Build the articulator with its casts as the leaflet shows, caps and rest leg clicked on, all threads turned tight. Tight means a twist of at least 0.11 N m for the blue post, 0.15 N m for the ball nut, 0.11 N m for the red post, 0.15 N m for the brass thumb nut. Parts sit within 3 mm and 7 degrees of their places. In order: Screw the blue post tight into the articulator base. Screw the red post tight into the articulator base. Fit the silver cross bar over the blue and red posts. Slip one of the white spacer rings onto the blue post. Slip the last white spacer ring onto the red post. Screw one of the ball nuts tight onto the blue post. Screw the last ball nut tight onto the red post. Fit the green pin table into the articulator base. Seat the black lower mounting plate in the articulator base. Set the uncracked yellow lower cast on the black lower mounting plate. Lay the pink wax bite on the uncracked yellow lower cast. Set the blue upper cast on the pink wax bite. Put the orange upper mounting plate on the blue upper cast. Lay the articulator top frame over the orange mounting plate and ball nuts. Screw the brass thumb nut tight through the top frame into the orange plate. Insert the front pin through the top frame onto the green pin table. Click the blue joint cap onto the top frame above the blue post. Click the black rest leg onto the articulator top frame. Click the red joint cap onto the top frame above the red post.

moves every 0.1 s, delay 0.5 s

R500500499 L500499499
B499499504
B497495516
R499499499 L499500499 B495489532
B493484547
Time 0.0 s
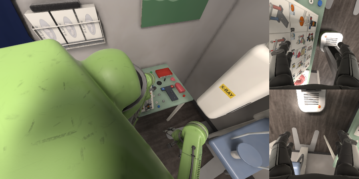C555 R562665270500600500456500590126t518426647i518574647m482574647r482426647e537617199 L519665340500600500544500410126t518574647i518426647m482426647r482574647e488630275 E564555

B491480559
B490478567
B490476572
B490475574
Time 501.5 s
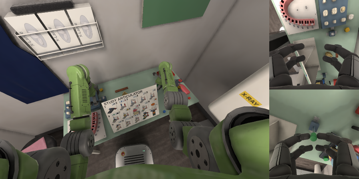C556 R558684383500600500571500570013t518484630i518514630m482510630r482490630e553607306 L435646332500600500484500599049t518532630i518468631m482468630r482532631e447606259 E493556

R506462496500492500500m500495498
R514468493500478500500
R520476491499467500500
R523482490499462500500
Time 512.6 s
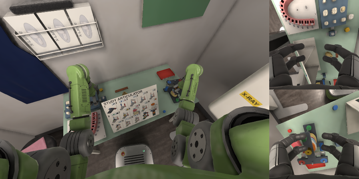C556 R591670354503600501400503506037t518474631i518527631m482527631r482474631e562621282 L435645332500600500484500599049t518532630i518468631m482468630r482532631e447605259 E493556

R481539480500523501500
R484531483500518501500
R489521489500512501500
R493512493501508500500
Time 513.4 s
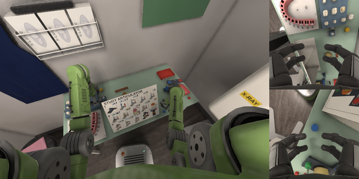C556 R574703337500600499427501568037t518474631i518527631m482527631r482474631e553631264 L435645332500600500484500599049t518532630i518468631m482468630r482532631e447605259 E493556

hold
hold
hold
R500503499e501493502
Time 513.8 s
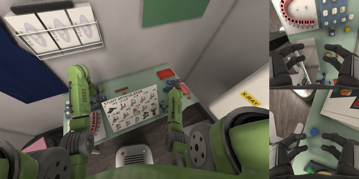C556 R573704336500600500429500571037t518474631i518527631m482527631r482474631e553632262 L435645332500600500484500599049t518532630i518468631m482468630r482532631e447605259 E493556

R501508500e501494503
R501513500e501500503 Le500498500
R500517498
R500513499
R500508499
R500504499
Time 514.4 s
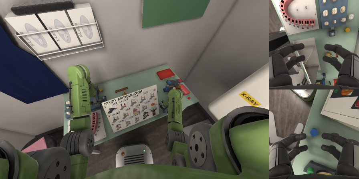C556 R573707337500600500429500571037t518474631i518527631m482527631r482474631e553631263 L435647332500600500484500599049t518532630i518468631m482468630r482532631e447606259 E493556

hold
hold
hold
Rt500505500i500494500m500494500r500506500
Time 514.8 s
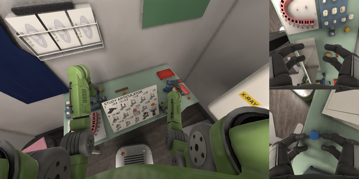C556 R573712336500600500429500571037t518474631i518527631m482527631r482474631e553632264 L435646332500600500484500599049t518532630i518468631m482468630r482532631e447606259 E493556

Rt500511500i500489500m500489500r500511500
Rt500511500i500488500m500488500r500512500
Rt500508500i500495500m500495500r500505500
Rt500495499i500499499m500498499
Rt500497497i500493496m500497497r500503497
Rt500501497i500488494m500492495r500508495
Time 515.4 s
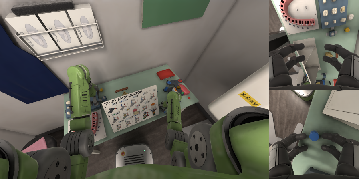C556 R573713336500600500429500571031t518476631i518524631m482524631r482477631e553633264 L435646332500600500484500599049t518532630i518468631m482468630r482532631e447606259 E493556

Rt500507496i500488494m500489494r500511494
R500497499i500491496m500492496
R500492499t500510496i500489496m500493498r500507498
R503484499500498500500t500510497i500488496r500505499
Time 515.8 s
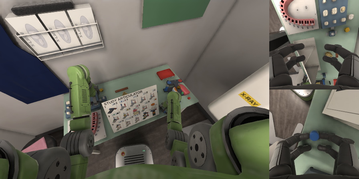C556 R573713337500600500429500571022t518480631i518519631m482516630r482484631e553633264 L435646332500600500484500599049t518532630i518468631m482468630r482532631e447606259 E493556

R508475498500495500500t500510497i500487495m500495499r500505499
R516466498500492500500i500486494
R524459496500488500500
R529454496500485500500
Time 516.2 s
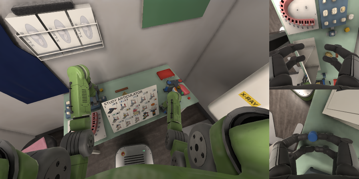C556 R573712336500600500429500571019t518480629i518515629m482507625r482494625e553632264 L435646332500600500484500599049t518532630i518468631m482468630r482532631e447606259 E493556

R531452495500484500500
R531452496499484500500
R530453495499484500500t500507496i500487493
R528457496499485500500m500496498r500504498
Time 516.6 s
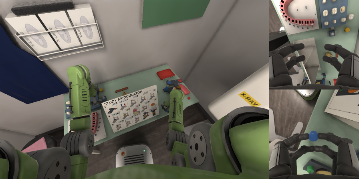C556 R578701336500600500423500564018t519482630i518516631m482507627r482494627e554630263 L435646332500600500484500599049t518532630i518468631m482468630r482532631e447606259 E493556

R525464496499487500500
R519474497500491500500
R512483498500494500500t500509496i500486493m500495497r500505497
R507491498
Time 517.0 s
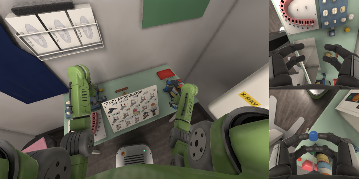C556 R590681334500600500411500545018t519482630i518516631m482507627r482494627e557624265 L435646332500600500484500599049t518532630i518468631m482468630r482532631e447606259 E493556

hold
Rt500508496
hold
hold
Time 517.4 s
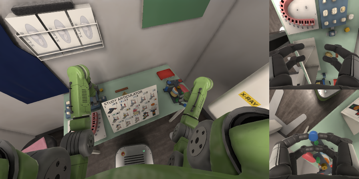C556 R600668333500600501405500530018t519481630i518515631m482507627r482494627e561620268 L435646332500600500484500599049t518532630i518468631m482468630r482532631e447606259 E493556

B503499502
B511497509
B522493519
B533489529
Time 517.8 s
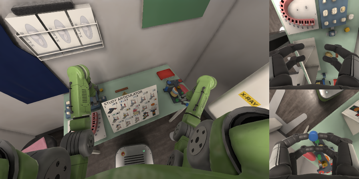C556 R601666333500600500404500528018t519481630i518515631m482507627r482494627e561620269 L435646332500600500484500599049t518532630i518468631m482468630r482532631e447606259 E493556

R500502505 B543487536
B550486542
B553485544
B552485544
B548486542
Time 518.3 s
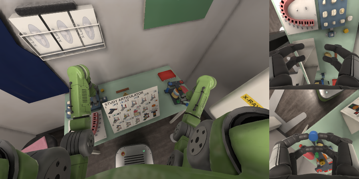C555 R601666334500600501404500528018t519481630i518515631m482507627r482494627e562620274 L435646333500600501484499599049t518532630i518468631m482468630r482532631e448606263 E493556

B542488537
B533490529
B522493519
B510496509
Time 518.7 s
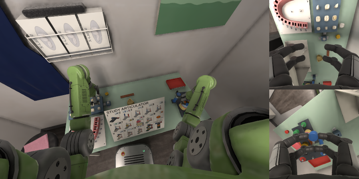C556 R601667333500600500404500528018t519481630i518515631m482507627r482494627e561620272 L434646332500600500484500599049t518532630i518468631m482468630r482532631e447606260 E493556

hold
hold
hold
hold
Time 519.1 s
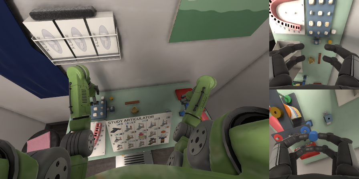C556 R601667332500600500404500528018t519481630i518515631m482507627r482494627e561620267 L435646331500600500484500599049t518532630i518468631m482468630r482532631e447605257 E493556

hold
hold
hold
hold
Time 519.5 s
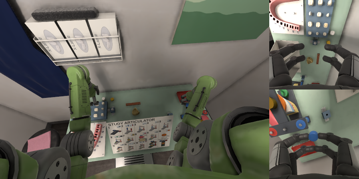C555 R601666332500600500404500528018t519481630i518515631m482507627r482494627e561620269 L435646332500600500484500599049t518532630i518468631m482468630r482532631e447606259 E493556

hold
hold
R502500497e500495499
R505502495
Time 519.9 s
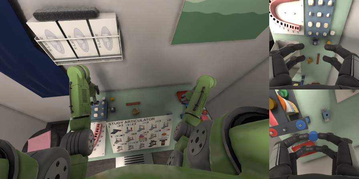C556 R601667333500600500404500528018t519481630i518515631m482507627r482494627e561620268 L435647332500600500484500599049t518532630i518468631m482468630r482532631e447606259 E493556

R511505490500501500500
R515509485500502500500
R517511483
R516512484500501499500
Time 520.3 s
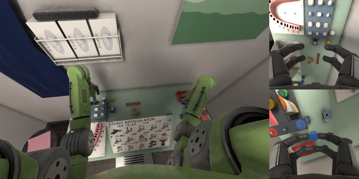C555 R601666333500600500404500528018t519481630i518515631m482507627r482494627e561619269 L435646332500600500484500599049t518532630i518468631m482468630r482532631e447606259 E493556

R512510488500501499500
R506506494
R502503497
hold
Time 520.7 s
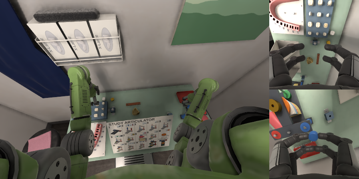C556 R606670328500600500405500530018t519481630i518515631m482507627r482494627e562621266 L435648332500600500484500599049t518532630i518468631m482468630r482532631e447606259 E493556

hold
hold
hold
hold
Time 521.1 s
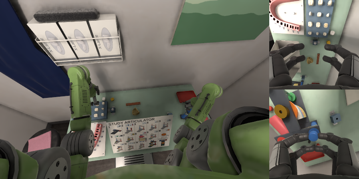C556 R610674325500600500405500531018t519481630i518515631m482507627r482494627e562623265 L435647332500600500484500599049t518532630i518468631m482468630r482532631e447606259 E493556

hold
R499500500
R499501502
R498502502
R499504500
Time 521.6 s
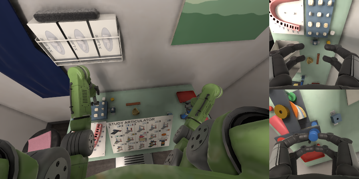C556 R610674324500600500405500531018t519481630i518515631m482507627r482494627e562623265 L435647332500600500484500599049t518532630i518468631m482468630r482532631e447606259 E493556

R499505499
R500505499
R500504499
R500505499
R499505499
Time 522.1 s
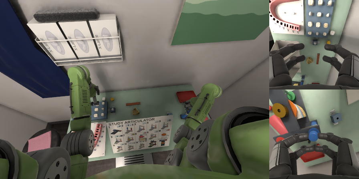C556 R610675325500600500405500531018t519481630i518515631m482507627r482494627e562623265 L435648332500600500484500599049t518532630i518468631m482468630r482532631e447606259 E493556

R499505499
hold
hold
hold
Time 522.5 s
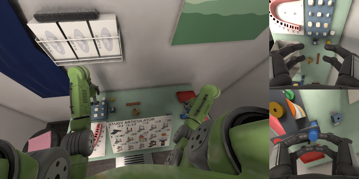C556 R610678325500600500405500531018t519481630i518515631m482507627r482494627e562624265 L435647332500600500484500599049t518532630i518468631m482468630r482532631e447606259 E493556

Rt500506498i501490495m500496498r500504498
R500499499t500502499i500497499m500499499r500501499
Rt500499500i500501500m500501500r500499500
R500499499t500499500i500501500m500502500r500498500
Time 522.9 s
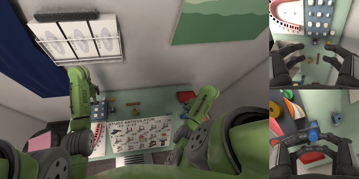C556 R610679325500600500405500531017t519482630i518515630m482507627r482494627e562625265 L435648332500600500484500599049t518532630i518468631m482468630r482532631e447606259 E493556

R500495498t500498500i500501500m500502500r500498500
R500490498t500498500i500502500m500503500r500497500
R501486499t500494500i500506500m500509501r500491501
R501487499i500507499m500512502r500487502
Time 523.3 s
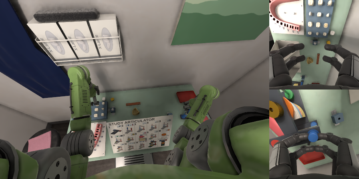C556 R610679325500600500405500531018t519481630i518515630m482507627r482494627e562625265 L435648332500600500484500599049t518532630i518468631m482468630r482532631e447606259 E493556

R500492499t500498500i500505500m500511503r500489503
Rt500502500i500502500r500493502
Rr500496501
R500499499m500502501
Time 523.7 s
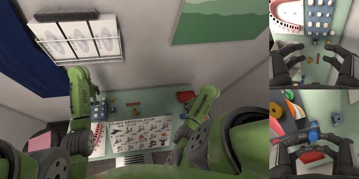C556 R610677325500600500405500531023t519478630i518518631m482510627r482491627e562623265 L435647332500600500484500599049t518532630i518468631m482468630r482532631e447606259 E493556

Rt500506500i500497500m500498500r500502500
Rt500506500i500495500m500495500r500504500
Rr500504500
Rt500503500i500495500m500495500r500504500
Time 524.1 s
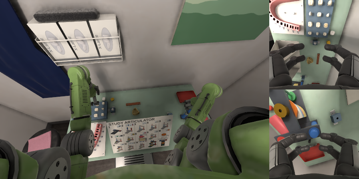C556 R610674325500600500405500531031t519476631i518523630m482522630r482478630e562623265 L435647332500600500484500599049t518532630i518468631m482468630r482532631e447606259 E493556

Ri500495500m500495500r500504500
Rt500502500i500495500m500495500r500504500
Rt500503500i500495500m500495500r500504500
Rt500503500i500495500m500495500r500504500
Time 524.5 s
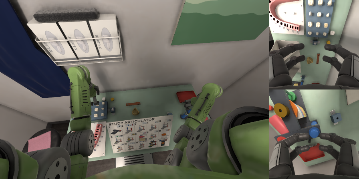C556 R610674325500600500405500531021t519482630i518519630m482518630r482481630e562623265 L435647332500600500484500599049t518532630i518468631m482468630r482532631e447606259 E493556

Rt500504500i500495500m500495500r500504500
Rt500504500i500495500m500495500r500504500
Rt500504500i500495500m500495500r500504500
Rt500504500i500495500m500496500r500504500
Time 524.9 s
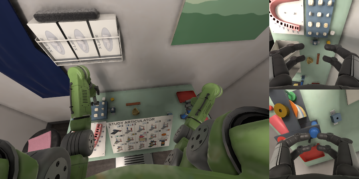C556 R610674325500600500405500531013t519485631i518514630m482513630r482485630e562623265 L435648332500600500484500599049t518532630i518468631m482468630r482532631e447606259 E493556

Rt500504500i500496500m500497500r500504500
Rt500504500r500505500
Rt500501499i500498499m500498499r500502499
R499502499t500502498i500495498m500495498r500504498
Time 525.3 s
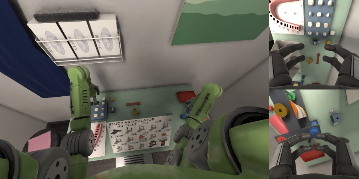C556 R610674325500600500405500531002t519490631i518508631m482507630r482490630e562623265 L435647332500600500484500599049t518532630i518468631m482468630r482532631e447606259 E493556

R499505499i500495497
R499507499
R499508499i500496498
R499510498t500507496i500490494m500489493r500510494
R499513498t500511493i500483489m500483487r500517488
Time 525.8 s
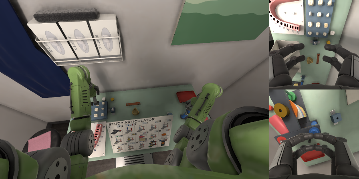C556 R610674325500600500405500531000t519492631i518506631m482506631r482493631e562623265 L435648332500600500484500599049t518532630i518468631m482468630r482532631e447606259 E493556

R499514498500500501500t500513493i500481488m500480485r500520486
R499514497
R499514497m500481486r500519487
hold
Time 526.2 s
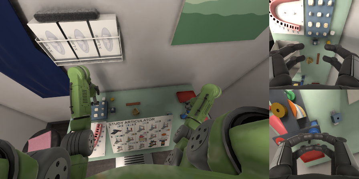C555 R611676325501600500405501531000t519493629i518504629m482505631r482493631e563624266 L435648332500600500484500599049t518532630i518468631m482468630r482532631e448607259 E493556

R499509498
R500503498
R500497499
R500492499
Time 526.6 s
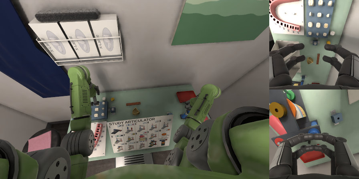C555 R611677326501600500405501531000t519494628i518504628m482504630r482494630e564624267 L435648332500600500484500599049t518532630i518468631m482468630r482532631e448607260 E493556

R500491499
hold
hold
hold
R500499501500504500500r500518487
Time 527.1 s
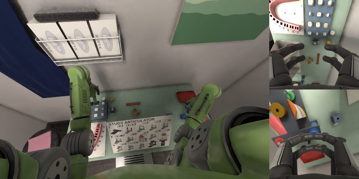C556 R610675325500600500405500531000t519494629i518504630m482504630r482494630e562623265 L435647332500600500484500599049t518532630i518468631m482468630r482532631e447606259 E493556

R500499505500510500500t500505495i500489492m500489491r500511492
R500498510500518500500t500494499i500505498m500505498r500496498
R501498513500526500500t500485502i500517501m500517500r500485501
R502499515500532500500t500485503i500519502m500518501r500484502
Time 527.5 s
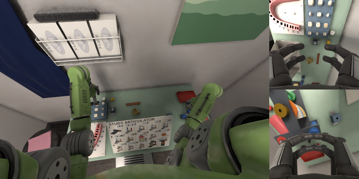C556 R611674325500600500405500531000t519494630i518504630m482504630r482494630e563622266 L435647332500600500484500599049t518532630i518468631m482468630r482532631e447606259 E493556

R504500516500536500500t500490501m500514502
R505502516501538500500
R505503515501539500500i500502500m500502500r500499500
R506505513500539499500
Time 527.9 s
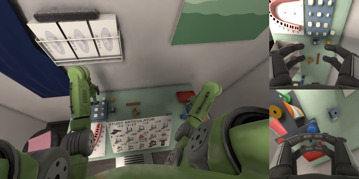C556 R611674329500600500415500553005t519488629i518508628m482509629r482490629e564621268 L435647332500600500484500599049t518532630i518468631m482468630r482532631e447606259 E493556

R507506513500539499500
R507507512501539500500
R507508511501539500500
R507510509500538500500
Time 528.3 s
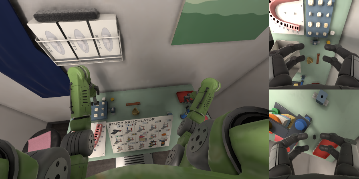C556 R613675336499600500455500589029t519478630i518522631m482522630r482478631e567617274 L435647332500600500484500599049t518532630i518468631m482468630r482532631e447606259 E493556

R508512507500538500500
R509515504501539499500
R509519500501539499500
R508520496500538500500
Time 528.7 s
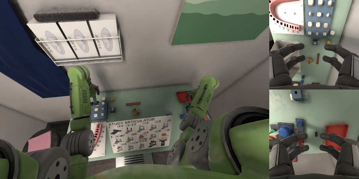C556 R616678341500600500510500600029t519478630i518522631m482522630r482478631e571615279 L435647332500600500484500599049t518532630i518468631m482468630r482532631e447606259 E493556

R507520493500538500500
R507521492501538499500
R507521492501538499500
R506519492500535500500
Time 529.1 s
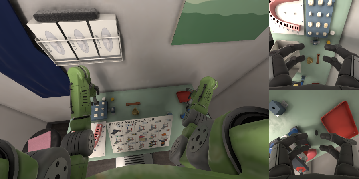C556 R620685344500600500562500579029t519478630i518522631m482522630r482478631e574614282 L435647332500600500484500599049t518532630i518468631m482468630r482532631e447606259 E493556

R505515493500530500500
R503511494500522499500
R502506496501514499500
hold
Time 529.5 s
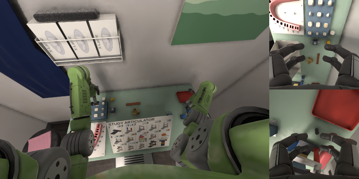C556 R623694341500600500594500534029t519478630i518522631m482522630r482478631e576615282 L435647332500600500484500599049t518532630i518468631m482468630r482532631e447606259 E493556

R499500498500502500500
hold
hold
hold
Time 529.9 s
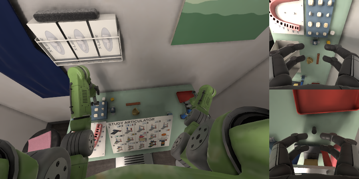C556 R625699339500600500600500501029t519478630i518522631m482522630r482478631e577615282 L435647332500600500484500599049t518532630i518468631m482468630r482532631e447606259 E493556

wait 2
R499504500e502494503
R499509500500499500500
R499515500
R499519499
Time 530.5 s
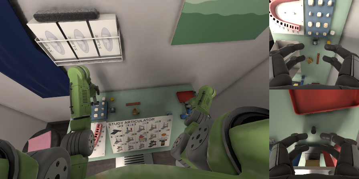C556 R625700339500600500600500499029t519478630i518522631m482522630r482478631e577615282 L435647332500600500484500599049t518532630i518468631m482468630r482532631e447606259 E493556

R499516499
R499510499
R499505499
hold
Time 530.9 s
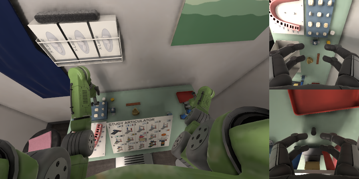C556 R625705339500600500600500500029t519478630i518522631m482522630r482478631e578615284 L435649332500600500484500599049t518532630i518468631m482468630r482532631e447607259 E493556

hold
hold
Rt500506500i500495500m500495500r500505500
hold
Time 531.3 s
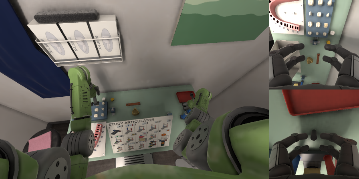C556 R625710339500600500600500500029t519478630i518522631m482522630r482478631e579616285 L435648332500600500484500599049t518532630i518468631m482468630r482532631e447607258 E493556

Ri500495500r500505500
Rt500503500i500495500m500495500r500505500
Ri500495500m500495500r500505500
Rt500502500i500495500m500495500r500505500
Rt500503500i500495500m500495500r500505500
